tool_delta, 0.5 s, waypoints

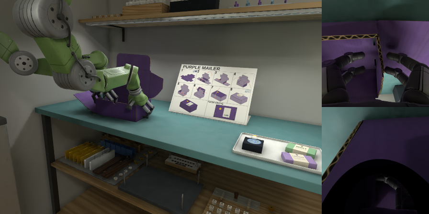R -82 312 1017, 21 89 41, -91 2 41, 5, tips 18 -17 130, 18 4 126, -18 4 130, -18 -17 130. L -291 281 1087, 5 96 26, -90 -7 43, 44, tips 18 30 131, 18 -30 131, -18 -30 131, -18 29 130. Base. Camera 320, 1 25 97, 100 -3 0

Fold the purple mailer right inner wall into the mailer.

R503494501504499500495t500521487i500479485m500474477r500527481 L492501476500501500504t500501500i500498500m500498500r500502500 B500500500
